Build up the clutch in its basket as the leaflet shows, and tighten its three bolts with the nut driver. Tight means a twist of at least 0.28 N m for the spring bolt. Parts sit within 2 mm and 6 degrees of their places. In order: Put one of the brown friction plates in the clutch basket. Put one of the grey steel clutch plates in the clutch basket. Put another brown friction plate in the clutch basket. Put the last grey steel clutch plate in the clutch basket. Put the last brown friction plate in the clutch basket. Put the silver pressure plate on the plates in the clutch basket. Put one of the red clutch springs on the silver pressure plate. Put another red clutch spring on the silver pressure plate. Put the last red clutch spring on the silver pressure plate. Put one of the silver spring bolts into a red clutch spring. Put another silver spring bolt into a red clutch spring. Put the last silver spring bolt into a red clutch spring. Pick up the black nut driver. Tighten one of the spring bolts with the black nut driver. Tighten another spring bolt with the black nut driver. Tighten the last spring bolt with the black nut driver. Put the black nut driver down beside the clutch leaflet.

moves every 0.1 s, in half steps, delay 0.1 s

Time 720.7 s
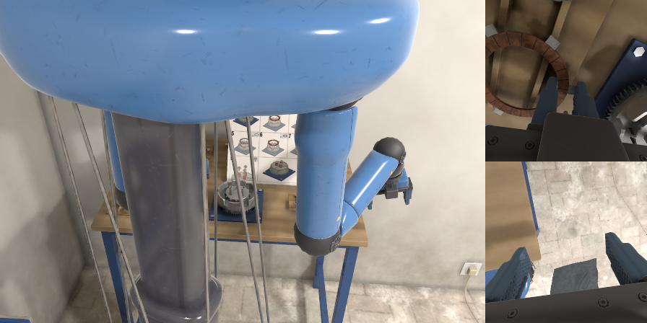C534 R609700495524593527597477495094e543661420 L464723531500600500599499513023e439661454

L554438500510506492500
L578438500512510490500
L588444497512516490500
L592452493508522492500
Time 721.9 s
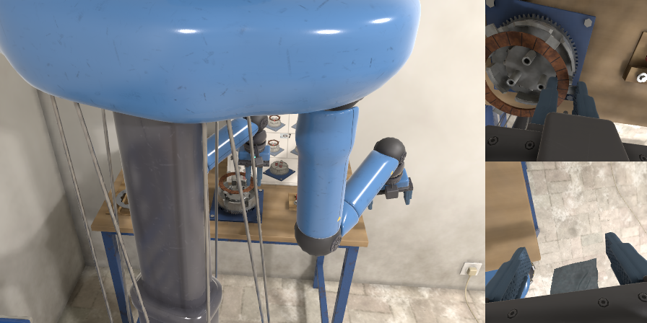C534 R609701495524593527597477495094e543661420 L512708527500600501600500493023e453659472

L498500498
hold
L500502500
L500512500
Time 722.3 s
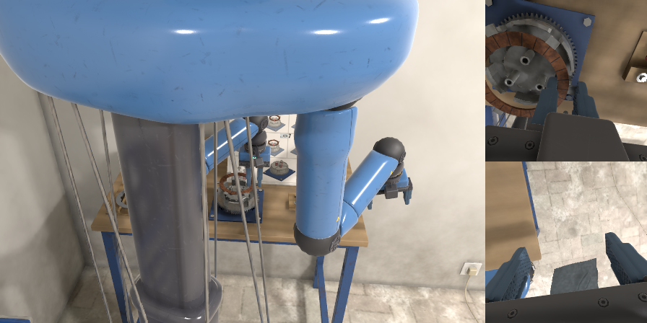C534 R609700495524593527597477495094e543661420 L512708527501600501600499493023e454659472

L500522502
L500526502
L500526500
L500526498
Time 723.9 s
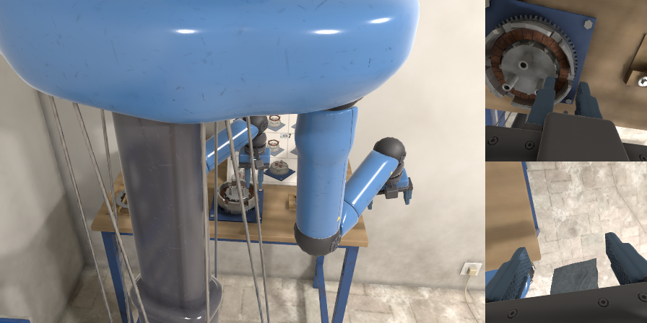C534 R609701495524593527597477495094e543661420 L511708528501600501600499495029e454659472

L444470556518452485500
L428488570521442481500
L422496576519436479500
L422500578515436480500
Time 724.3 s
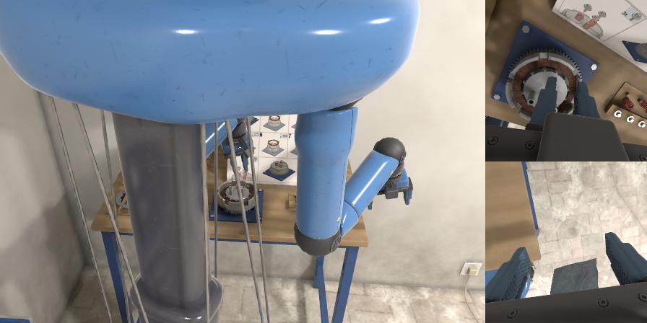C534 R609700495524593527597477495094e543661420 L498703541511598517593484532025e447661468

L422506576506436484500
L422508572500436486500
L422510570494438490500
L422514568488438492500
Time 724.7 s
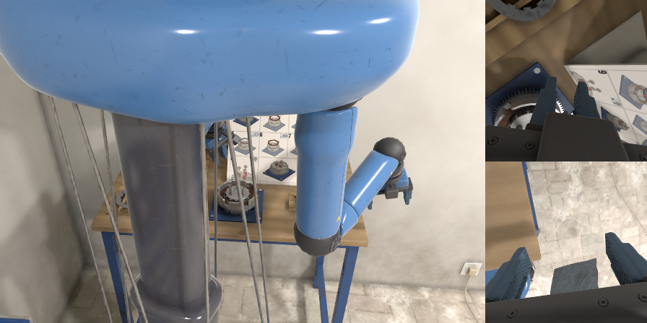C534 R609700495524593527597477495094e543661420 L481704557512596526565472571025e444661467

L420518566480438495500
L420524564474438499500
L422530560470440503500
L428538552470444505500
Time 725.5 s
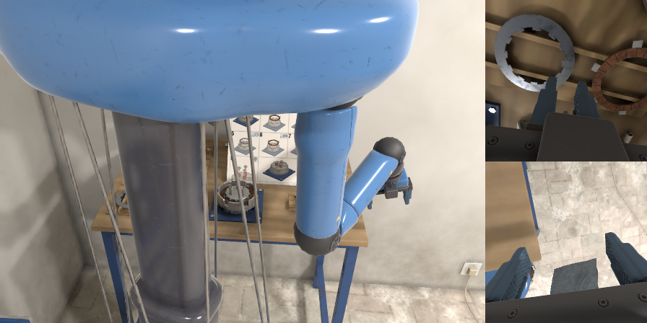C534 R609701495524593527597477495094e543661420 L454717578500600499498501600025e445652499

hold
hold
L488518500500498500500
L478538501
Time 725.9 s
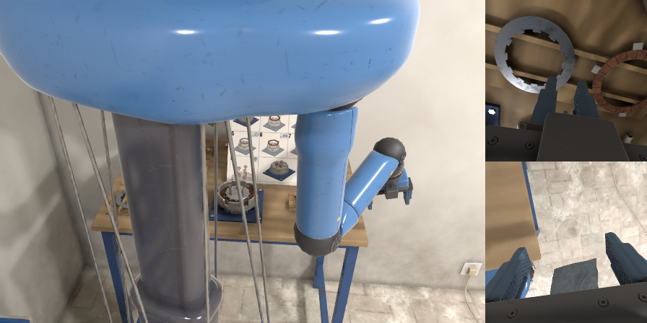C534 R609700495524593527597477495094e543661420 L454718578500600500498500600025e445652499

L482546499
L490544500
L496526498
hold
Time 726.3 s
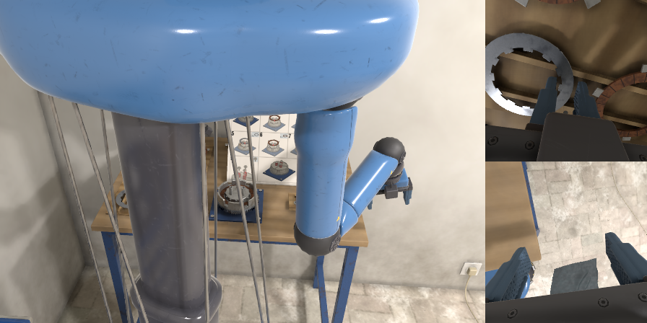C534 R609700495524593527597477495094e543661420 L450727578500600499497501600025e444652500

hold
L500500500500500500475
hold
hold
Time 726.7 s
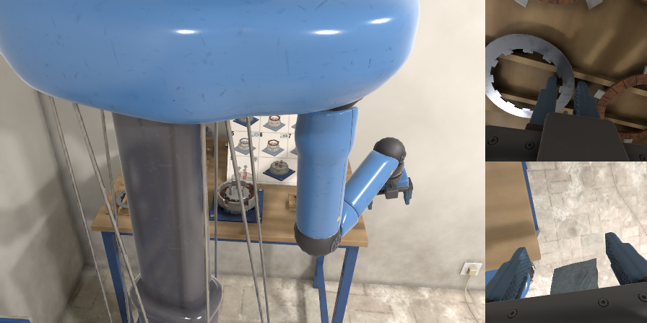C534 R609701495524593527597477495094e543661420 L450728578500600500497500600025e444651500

hold
hold
hold
hold
hold
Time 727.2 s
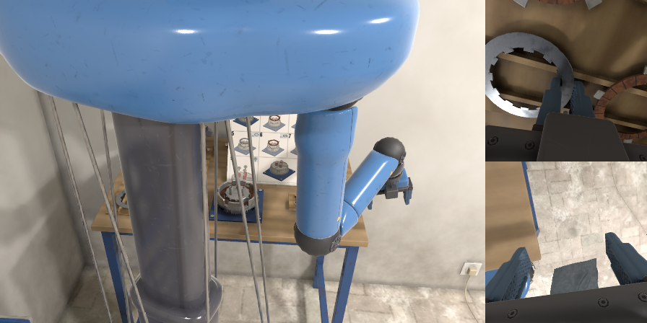C534 R609701495524593527597477495094e543661420 L450728578500600500497500600016e444651500

L500486500
L504474498
L516462486504508498500
L535454473506520494500
L557458456508532492500
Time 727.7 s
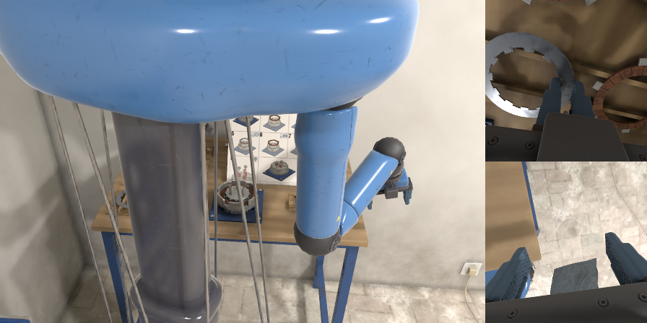C534 R609701495524593527597477495094e543661420 L452723577501600501500499600016e444653497

L576464442508540490500
L586470432502542490500
L586472432496542494500
L586470434490540496500
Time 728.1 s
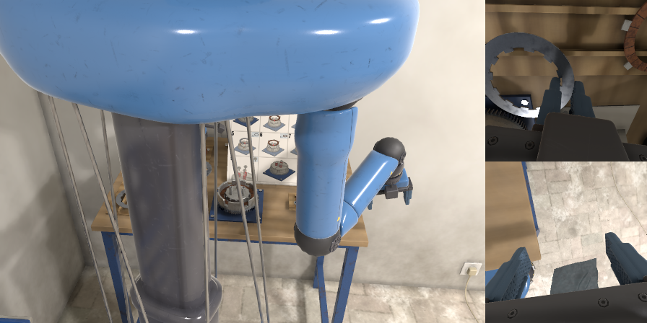C534 R609700495524593527597477495094e543661420 L467714565508600505527493596016e446658484

L584470434486536498500
L586472434488534500500
L588476437496534502500
L588482439506534504500
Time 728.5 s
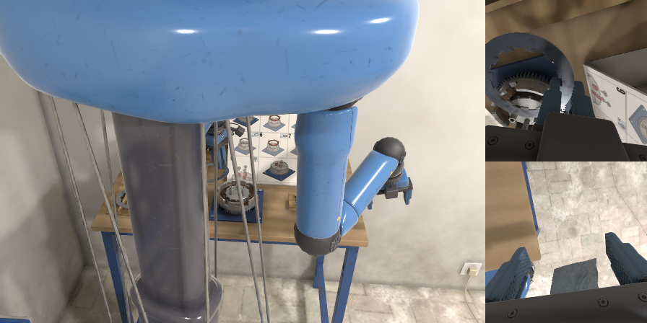C534 R609701495524593527597477495094e543661420 L486708551510599495553499585016e449658480

L586492440512532504500
L571508450514526502500
L553522466512520502500
L529534483508512502500
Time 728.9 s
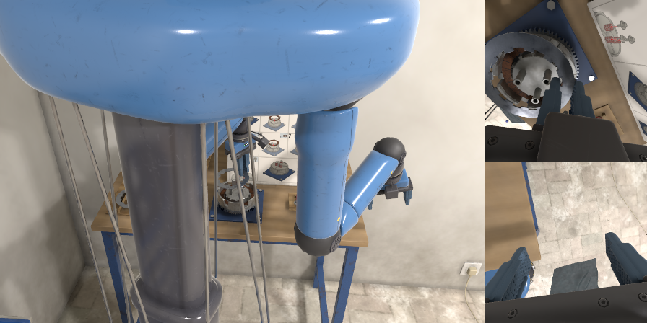C534 R609701495524593527597477495094e543661420 L504706538506600501572495570016e452659475

L508538494
L500524500
hold
hold
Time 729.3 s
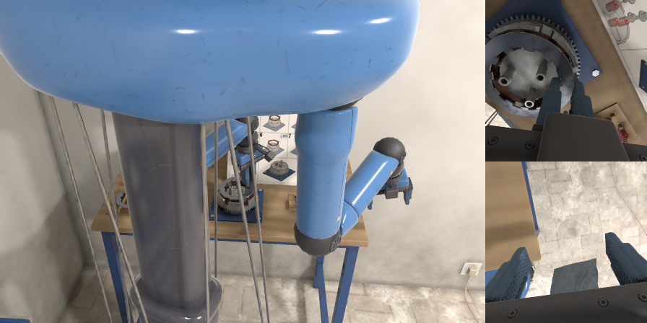C534 R609701495524593527597477495094e543661420 L508713536505600505575493566016e452659473

hold
hold
L498506500502494496500
L498510500504490492510
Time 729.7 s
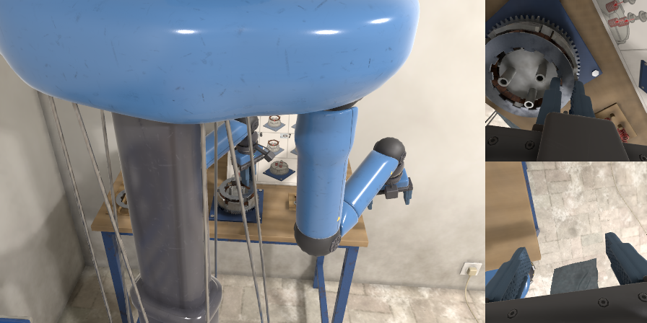C534 R609701495524593527597477495094e543661420 L508713536505600505575493566016e452659473

L498508500502494494506
hold
hold
hold
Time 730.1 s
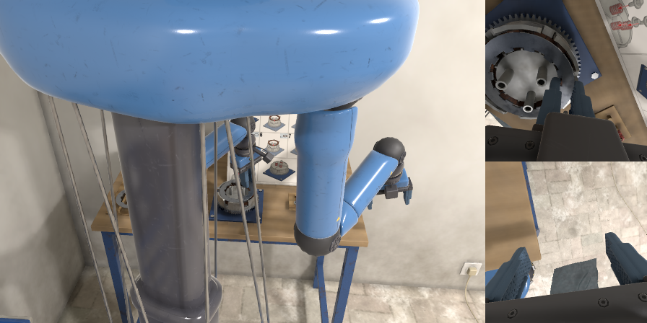C534 R609700495524593527597477495094e543661420 L507715536508599506572489569017e450660471

hold
hold
hold
L500474500
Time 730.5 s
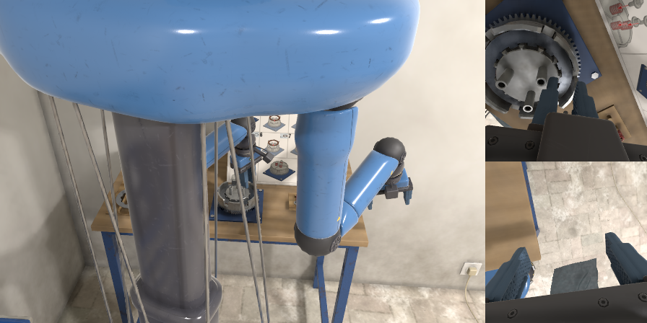C534 R609701495524593527597477495094e543661420 L507715536508599506572490569022e450660471

L498450502502500500500
L482450513506500498500
L461464531512498498510
L439484548516496496500
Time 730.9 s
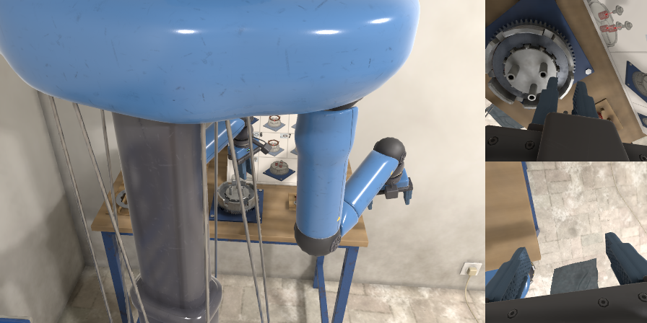C534 R609701495524593527597477495094e543661420 L504706538509599510572487569022e450660471

L424500562518496495500
L418508566516494494500
L418510566514490494500
L418510564506488494500
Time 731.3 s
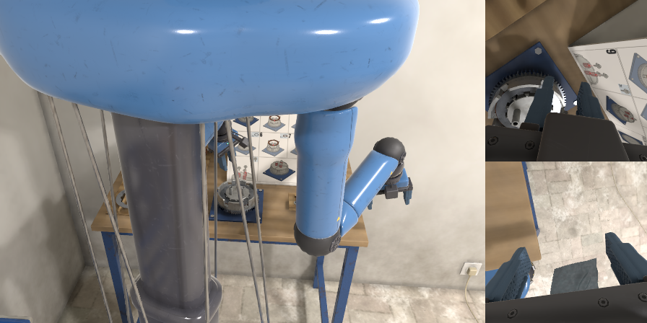C534 R609700495524593527597477495094e543661420 L488706551513597522568475569032e445661468

L422508564498486496500
L426508568492480498500
L428508572486474500500
L432508576482470503500
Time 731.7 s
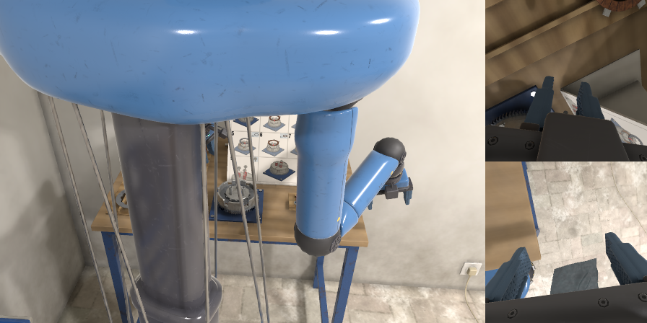C534 R609700495524593527597477495094e543661420 L471708566513597521557476578032e445660474

L436510578478468507500
L442518578476466509500
L450524575478466511500
L464528553486476510500
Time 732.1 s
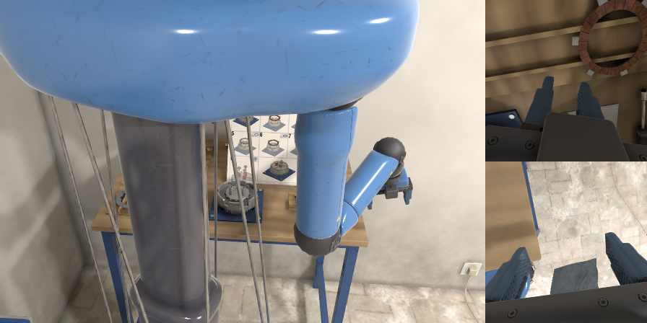C534 R609700495524593527597477495094e543661420 L457712583504600506536493593032e445653497

L481530527492486506500
L492520510
L498504502
hold
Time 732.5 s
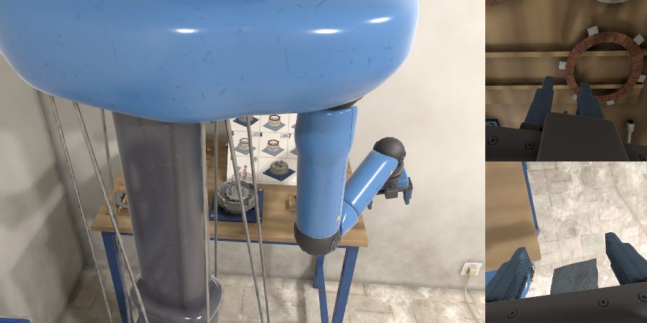C534 R609701495524593527597477495094e543661420 L453717589500600500527500596032e446645511

hold
hold
hold
L488520504500498500500
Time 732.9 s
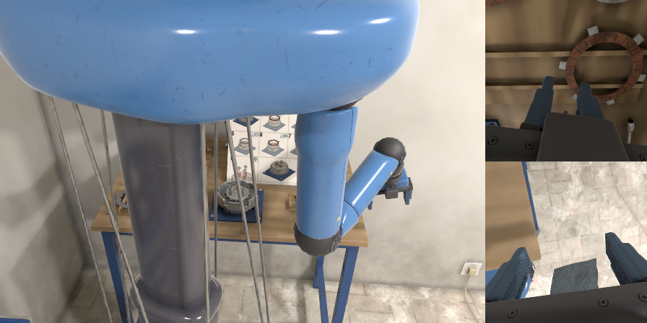C534 R609701495524593527597477495094e543661420 L453716589500600500528500596032e446645510

L478540505
L482546503500498500500
L490544502
L496526500
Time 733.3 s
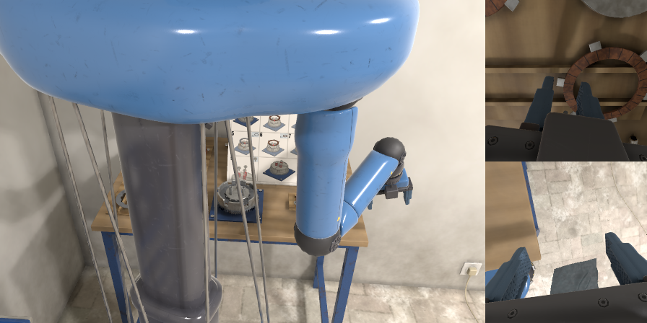C534 R609700495524593527597477495094e543661420 L450725590500600500526500597032e445644513

L500508498
hold
L502500500500500500468
hold
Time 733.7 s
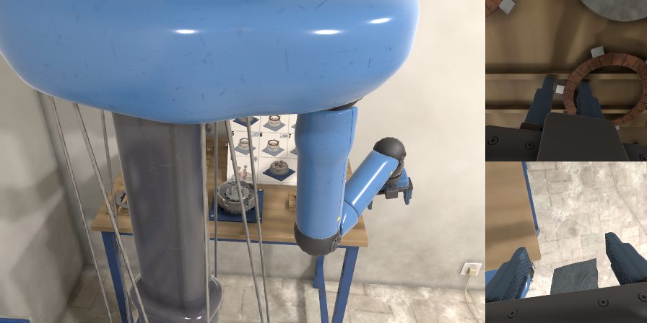C534 R609700495524593527597477495094e543661420 L450727590500600500526500597032e444643514

L500500500
hold
hold
hold
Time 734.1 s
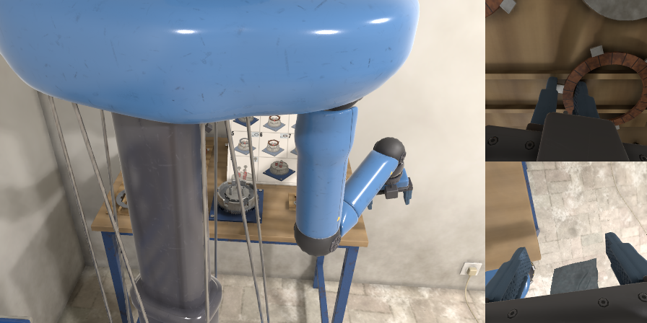C534 R609700495524593527597477495094e543661420 L450727590500600500526500597023e445643514

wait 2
L500490500
L502476498500498500500
L506464484502492496500
L513456464506486490500
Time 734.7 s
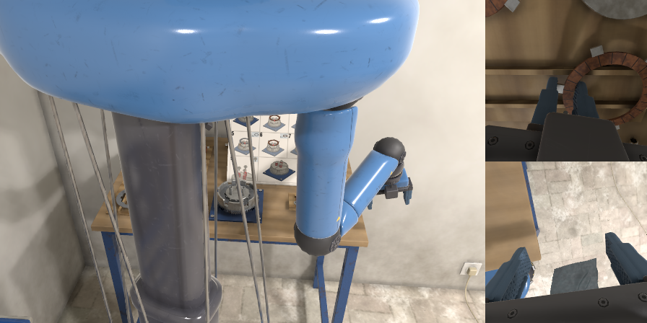C534 R609701495524593527597477495094e543661420 L450724590500600500525500597023e445644513

L522460439510476484500
L530466417511468478500
L535472407511468476500
L537474407513470476500
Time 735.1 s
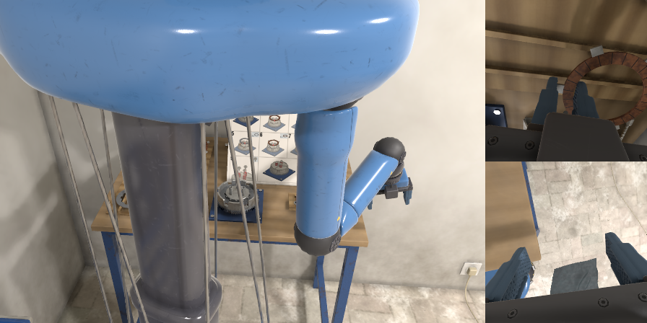C534 R609701495524593527597477495094e543661420 L456715575512599509505490599023e443655493

L541476411513476480500
L541476413510482484500
L542478417510494492500
L544480421510504500500
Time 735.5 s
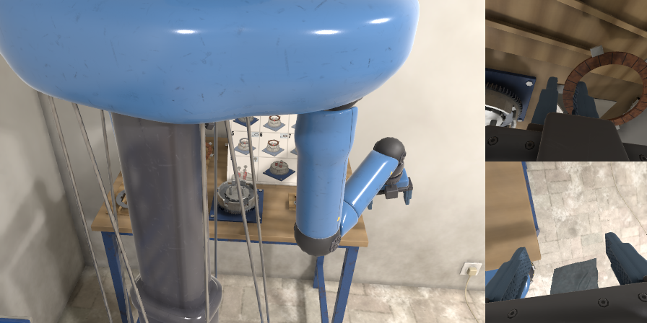C534 R609700495524593527597477495094e543661420 L464710556522595521487482597023e441661467

L546482423506516508500
L548484423502526514500
L552488423495536520500
L556494422489546524500
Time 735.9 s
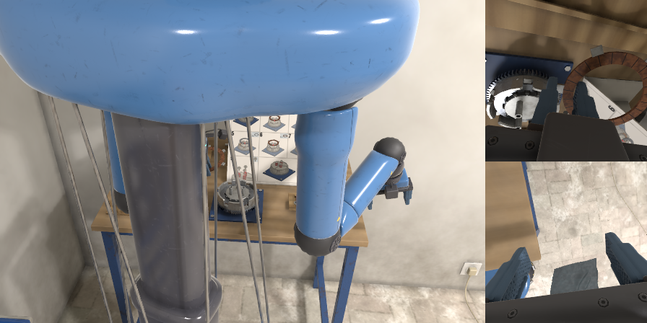C534 R609700495524593527597477495094e543661420 L474706539518596522503477597023e438661452

L560498420485554526500
L560502420481556525500
L550512433481548521500
L537522451484536514500
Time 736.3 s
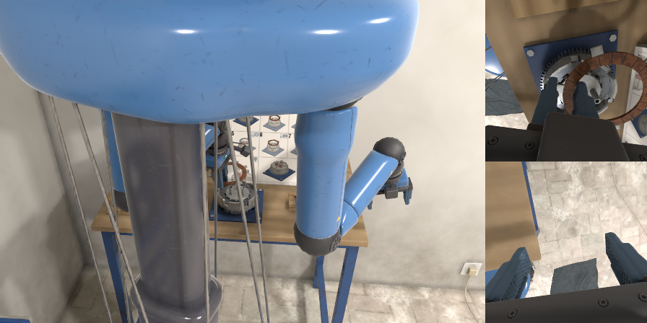C534 R609700495524593527597477495094e543661420 L487706521504600507544492590023e437661454

L521534475490522506500
L506538492496508502500
L500524498
L500508500
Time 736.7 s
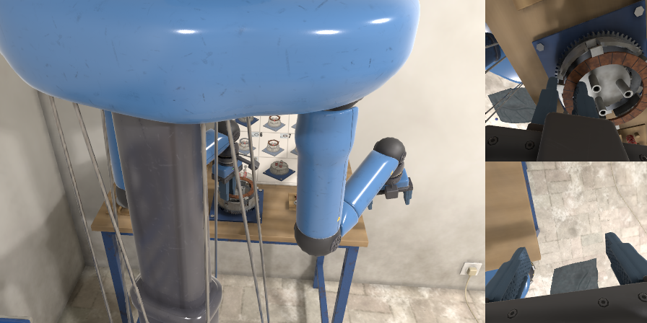C534 R609701495524593527597477495094e543661420 L491713516500600500556500583023e438661457

hold
hold
L500506500
L500514500
L498516500
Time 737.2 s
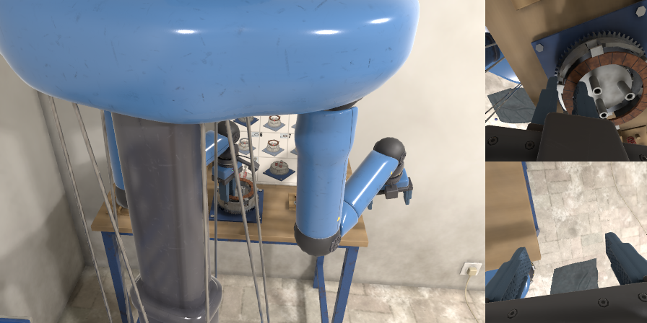C534 R609701495524593527597477495094e543661420 L491714516500600500555500583023e438661457

L498514500500500498510
L500508500500500498506
hold
L500500500
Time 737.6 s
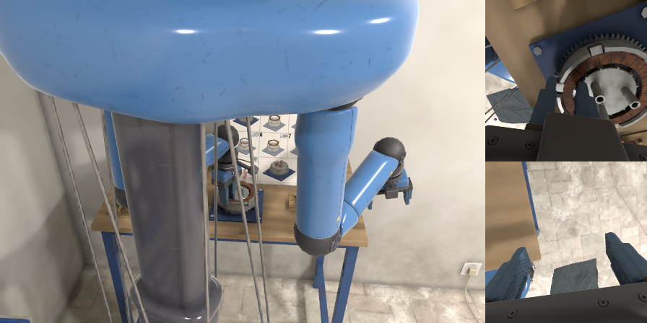C534 R609700495524593527597477495094e543661420 L491717516501600500555500583033e438661456

hold
hold
hold
hold
L500468500
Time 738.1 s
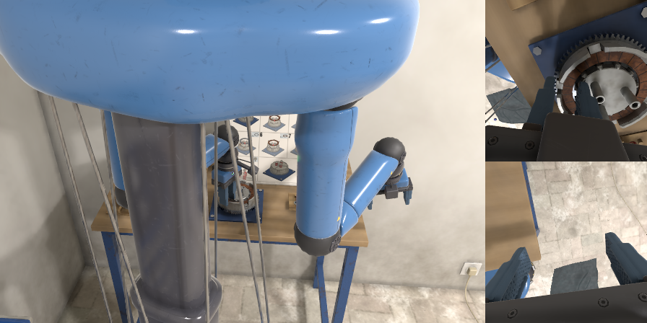C534 R609701495524593527597477495094e543661420 L491717516501600500555499583029e438661456

L496438500502500500500
L478436509508498498500
L453450521516492494496
L427470532522488491500
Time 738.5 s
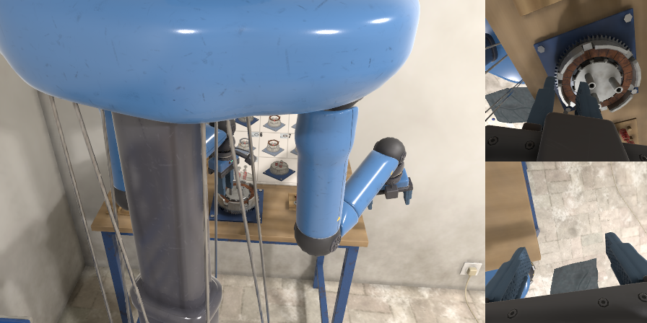C534 R609701495524593527597477495094e543661420 L487706518502600505554495584029e437661455

L409486539524486491500
L401496541524484493500
L399502541520484497500
L401506539514484500500
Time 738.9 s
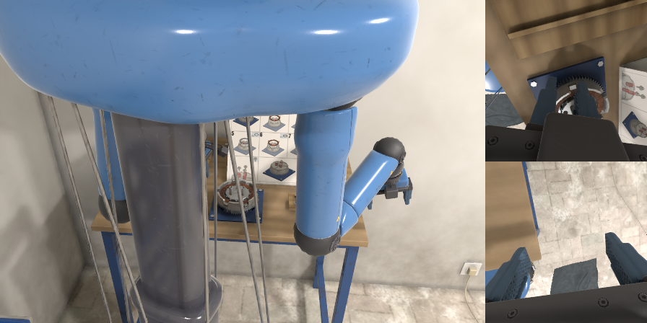C534 R609700495524593527597477495094e543661420 L468703526508597522544477587025e432659442

L401506539508484502500
L399510537500484504500
L397514535492484506500
L397520533484484504500
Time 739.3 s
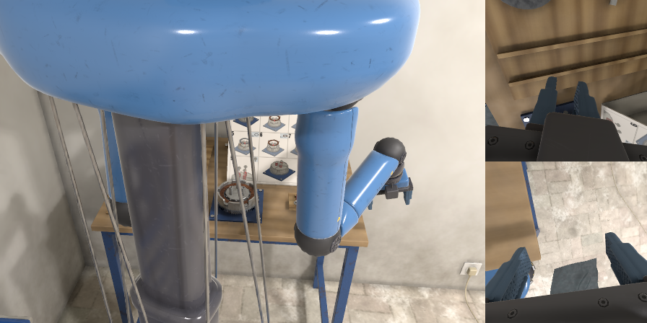C534 R609701495524593527597477495094e543661420 L446705534504597525534475591025e439659439

L399526531478484503500
L403532527474484503500
L411538525472486501500
L437540518478490501500
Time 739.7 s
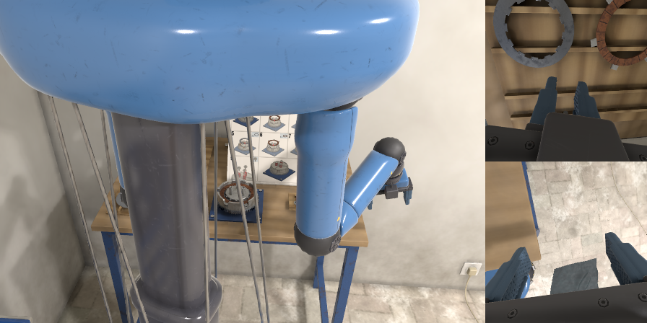C534 R609700495524593527597477495094e543661420 L424711541500600509523491597025e441661455

L464536509488494502500
L486520502
L496504500
L500500500500500500500
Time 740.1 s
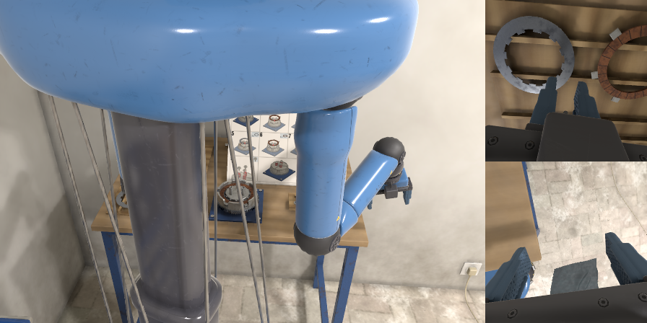C534 R609700495524593527597477495094e543661420 L417717543500600501519499598025e439661465

L500500500
L498502500498498500503
L486510502498484500500
L474518503500472500500
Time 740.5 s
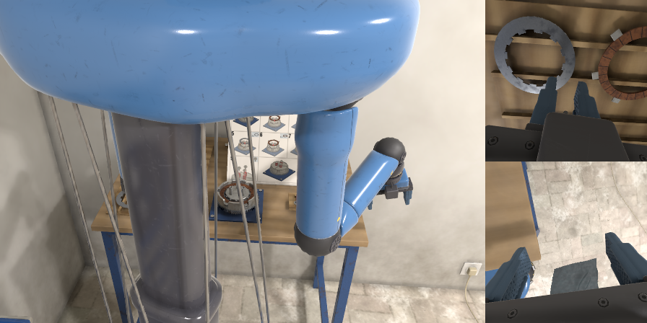C534 R609701495524593527597477495094e543661420 L417718543500600500517500599025e439661466

L472528503500470500500
L478534501500474500500
L486534502500484500500
L494530500
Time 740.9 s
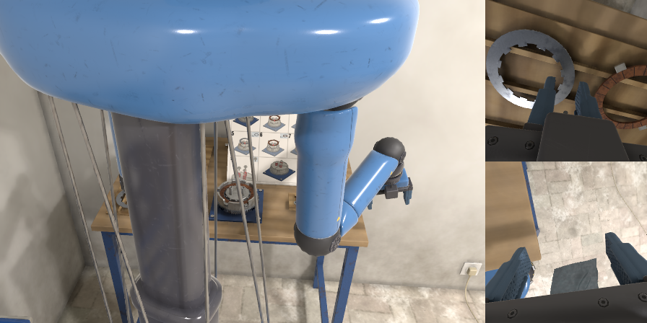C534 R609700495524593527597477495094e543661420 L411724543500600499496501600028e438661468

L500518500
hold
L500500500
L500500498502500500472
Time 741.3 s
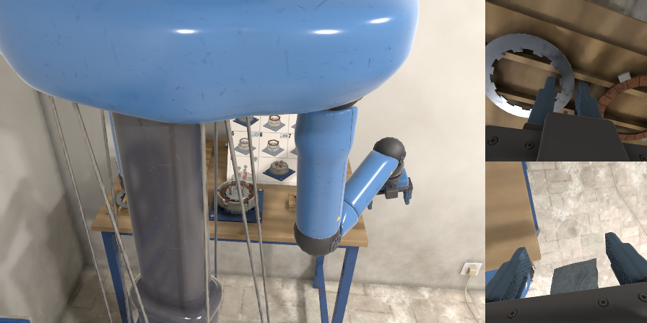C534 R609701495524593527597477495094e543661420 L411728543500600500495500600028e437661469

hold
L500498500
hold
hold
